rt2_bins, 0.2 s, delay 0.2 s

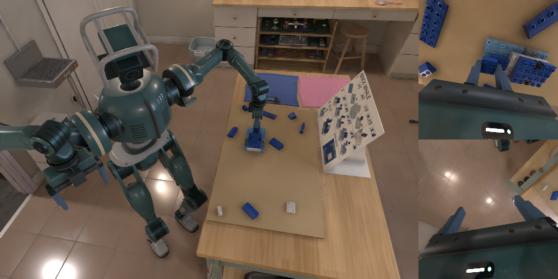R 339 -340 378, 0 0 -100, 0 100 0, 110. L 279 469 62, 0 0 -100, 59 -81 -1, 31. Base. Camera 913 -365 1008, -54 45 -71, 68 74 -5

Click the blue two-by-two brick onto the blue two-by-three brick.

0 128 128 128 128 128 128 0 128 129 127 128 128 128 255 128 128 128
